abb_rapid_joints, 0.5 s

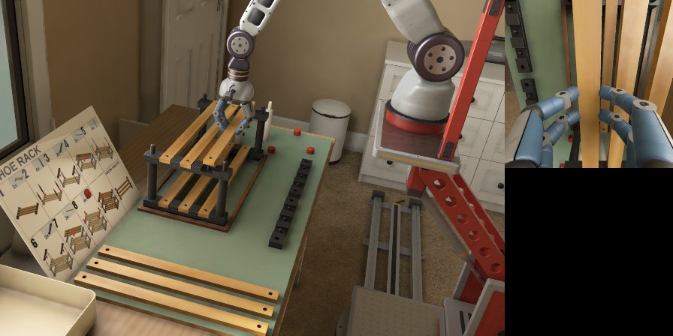R joints -9 42 114 0 24 8, 669 82 213, 0 0 -100, 100 2 0, 24, tips 18 -19 146, 18 20 146, -18 20 146, -18 -20 146. Torso joints 573. Base. Camera 328 1425 855, 17 -86 -49, -96 -25 11
MoveAbsJ [-9.3,42.2,113.9,0.1,23.7,7.9], vmax, fine, tool0;
g_MoveTo 23.9;
Set_thumb [18.5,-19.4,146.0];
Set_index [18.4,20.5,146.1];
Set_middle [-18.4,20.3,146.0];
Set_ring [-18.4,-19.7,145.8];
Set_torso [573.0];
Set_base [0.0,0.0,0.0];

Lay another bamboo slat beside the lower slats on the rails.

MoveAbsJ [-9.2,42.9,113.6,0.4,23.6,8.4], vmax, fine, tool0;
g_MoveTo 9.0;
Set_thumb [18.5,-2.7,139.2];
Set_index [18.4,-4.8,134.7];
Set_middle [-18.4,-5.0,134.7];
Set_ring [-18.4,4.0,135.3];
